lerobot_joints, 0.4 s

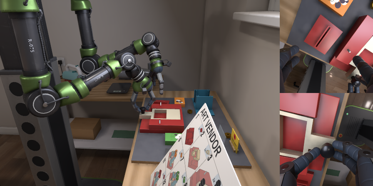R joints -43 -10 117 -16 -72 -155, 376 10 79, -1 -1 -100, -95 -31 1, 22, tips 0 -20 144, 12 20 146, -12 19 146. L joints 0 -6 122 36 -95 125, 432 154 125, 0 0 -100, 41 -91 0, 105, tips 0 62 145, 12 -60 147, -12 -61 146. Torso joints 730. Base. Camera 479 -817 506, -13 91 -39, 99 12 -5
{"right_j1.pos": -42.6, "right_j2.pos": -9.8, "right_j3.pos": 117.3, "right_j4.pos": -16.4, "right_j5.pos": -71.5, "right_j6.pos": -155.3, "right_grip.pos": 18, "right_thumb_x.pos": 0.0, "right_thumb_y.pos": -19.9, "right_thumb_z.pos": 144.4, "right_index_x.pos": 11.5, "right_index_y.pos": 19.9, "right_index_z.pos": 146.0, "right_middle_x.pos": -11.5, "right_middle_y.pos": 19.3, "right_middle_z.pos": 146.3, "left_j1.pos": -0.4, "left_j2.pos": -6.4, "left_j3.pos": 121.9, "left_j4.pos": 36.0, "left_j5.pos": -94.8, "left_j6.pos": 124.6, "left_grip.pos": 83, "left_thumb_x.pos": 0.0, "left_thumb_y.pos": 61.7, "left_thumb_z.pos": 145.5, "left_index_x.pos": 11.5, "left_index_y.pos": -60.4, "left_index_z.pos": 146.7, "left_middle_x.pos": -11.5, "left_middle_y.pos": -60.7, "left_middle_z.pos": 146.4, "t1.pos": 730.2, "forward.pos": 0.0, "left.pos": 0.0, "turn_left.pos": 0.0}

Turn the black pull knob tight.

{"right_j1.pos": -46.1, "right_j2.pos": -7.6, "right_j3.pos": 115.2, "right_j4.pos": -29.8, "right_j5.pos": -80.6, "right_j6.pos": -132.5, "right_grip.pos": 2, "right_thumb_x.pos": 0.0, "right_thumb_y.pos": -0.1, "right_thumb_z.pos": 136.2, "right_index_x.pos": 11.5, "right_index_y.pos": 3.7, "right_index_z.pos": 140.4, "right_middle_x.pos": -11.5, "right_middle_y.pos": 2.2, "right_middle_z.pos": 140.2, "left_j1.pos": -0.4, "left_j2.pos": -6.4, "left_j3.pos": 121.9, "left_j4.pos": 36.0, "left_j5.pos": -94.8, "left_j6.pos": 124.6, "left_grip.pos": 84, "left_thumb_x.pos": 0.0, "left_thumb_y.pos": 62.0, "left_thumb_z.pos": 145.4, "left_index_x.pos": 11.5, "left_index_y.pos": -60.7, "left_index_z.pos": 146.5, "left_middle_x.pos": -11.5, "left_middle_y.pos": -60.5, "left_middle_z.pos": 146.8, "t1.pos": 730.2, "forward.pos": 0.0, "left.pos": 0.2, "turn_left.pos": 0.0}
